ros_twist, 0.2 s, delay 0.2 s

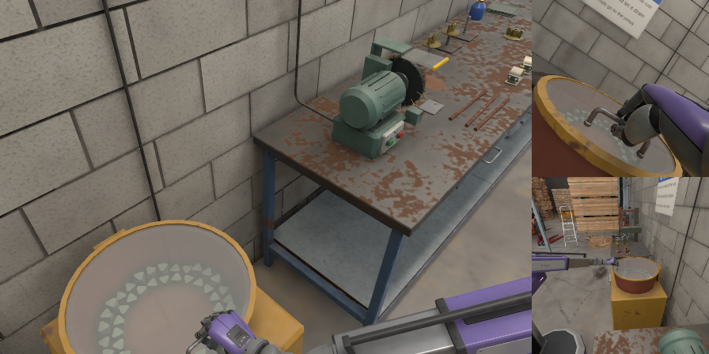R 662 509 53, 64 16 -75, 76 1 65, 1, tips 15 39 122, 21 57 122, 4 53 123, -13 53 120, -27 59 108. Camera 244 734 933, 53 -53 -66, -71 -70 0

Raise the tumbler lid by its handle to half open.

twist: {linear: {x: 0.002, y: 0.000, z: -0.002}, angular: {x: 0.00, y: 0.00, z: 0.00}}
gripper: {position: 0.000}
thumb: {thumb_x: 0.021, thumb_y: 0.116, thumb_z: -0.089}
index: {index_x: -0.001, index_y: -0.068, index_z: -0.032}
middle: {middle_x: 0.004, middle_y: -0.041, middle_z: -0.025}
ring: {ring_x: 0.004, ring_y: -0.020, ring_z: -0.010}
little: {little_x: 0.000, little_y: 0.000, little_z: 0.000}
